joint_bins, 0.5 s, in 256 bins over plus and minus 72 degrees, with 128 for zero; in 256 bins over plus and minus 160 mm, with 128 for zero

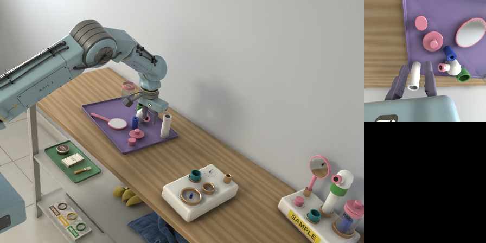R joints 10 56 20 72 -38 65 -14, 696 2 105, 0 0 -100, -17 99 0, 35. Torso joints 542. Base. Camera -111 -779 818, 67 51 -53, 68 -72 17

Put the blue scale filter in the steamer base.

114 137 127 117 127 131 137 122 128 128 128 128
